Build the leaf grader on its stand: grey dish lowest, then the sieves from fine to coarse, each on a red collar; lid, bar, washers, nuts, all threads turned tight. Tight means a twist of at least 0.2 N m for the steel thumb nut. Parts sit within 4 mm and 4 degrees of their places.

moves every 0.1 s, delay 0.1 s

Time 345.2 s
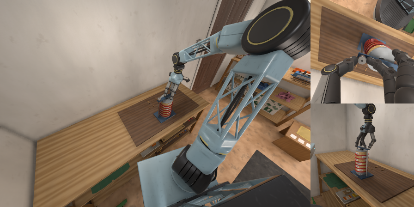C548 R542643425499600500441499419022t500476675i530593677m500521678r470593677e581517332 E483548

R500498500501471500500
R500499499500463500500m500500499
R500500500500456500500t500499499i500501500m500500499
R500501500500455500500t500498500m500502500e527516505
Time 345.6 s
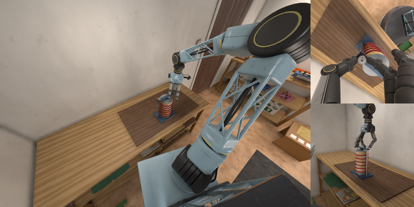C548 R542642425499600500477500403025t500475675i530591677m500523678r470592677e587519332 E483548

R500501499500461500500t500497500m500503500
R500501499500471500500t500498500m500502500
R499501500500485500500m500501500
Ri500515493m500501500r500516492
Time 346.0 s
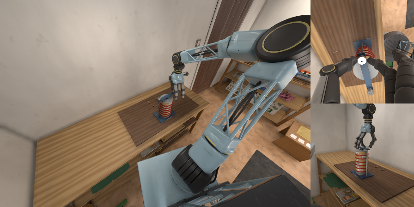C548 R542642425499600500536500407030t500472675i530593677m500525678r470592677e596525334 E483548

Ri500517491r500519490
Ri500517491m500501500r500523487
R500500500500502500500t500501501i500521485m500498500r500522485
R500500500500504500500t500505501i500517487m500494500
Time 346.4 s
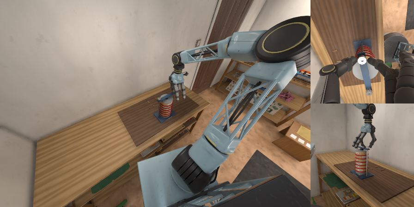C548 R542643425499600500537500407031t500472675i530610668m500526678r470613666e597525335 E483548

R500499500500506500500t500508501m500490500
R500499500500507500500t500505500m500495500
R500500500500507500500i500501499m500496499
R500500500500508500500t500512495i500496504m500480492r500495504
